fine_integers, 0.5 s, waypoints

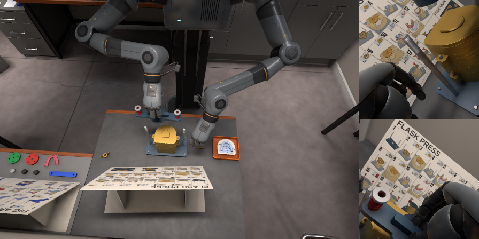R 496 -161 234, 2 1 -100, 100 -10 2, 8, tips 17 33 123, 24 58 124, 6 57 124, -14 43 56. L 553 6 88, 0 1 -100, -87 50 0, 21, tips 17 -20 123, 26 -71 125, 6 -44 74, -13 -40 66. Base. Camera 931 -73 926, -50 0 -86, 0 100 0
49618,-16114,23351,23193,21056,278,821,1681,3291,12300,2449,5786,12412,560,5737,12447,-1355,4272,5634,55329,593,8821,-15702,27154,132,2077,1673,-2015,12344,2570,-7101,12511,560,-4383,7437,-1310,-4017,6649,0,0,0

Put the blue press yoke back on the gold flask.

54367,-13624,22787,22877,21329,322,0,1993,5772,11321,2355,4559,11927,560,4450,11760,-1336,4282,5636,55487,2430,4712,-14920,27623,60,2112,1673,-2027,12356,2590,-7212,12529,560,-4385,7582,-1296,-4019,6639,1,0,4
